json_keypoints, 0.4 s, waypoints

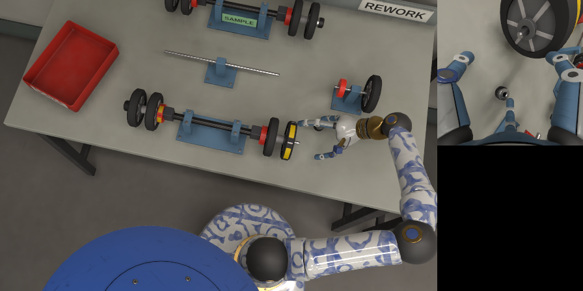R 468 -101 67, 4 71 -70, 88 31 37, 131, tips 0 -74 147, 63 37 147, -63 36 147. Base. Camera -12 115 1293, 30 5 -95, 19 -98 0
{"arm": {"points": [463.6, -185.8, 151.0, 402.3, -124.3, 39.0, 534.4, -77.0, 94.1], "thumb": [0.0, -73.9, 146.7], "index": [63.4, 36.9, 146.5], "middle": [-63.1, 36.5, 147.1]}, "base": [0.0, 0.0, 0.000]}

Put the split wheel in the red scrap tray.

{"arm": {"points": [432.8, -207.4, 111.4, 371.1, -101.4, 40.5, 502.3, -84.0, 112.4], "thumb": [0.0, -73.8, 146.8], "index": [63.5, 36.5, 147.2], "middle": [-63.5, 36.6, 147.0]}}
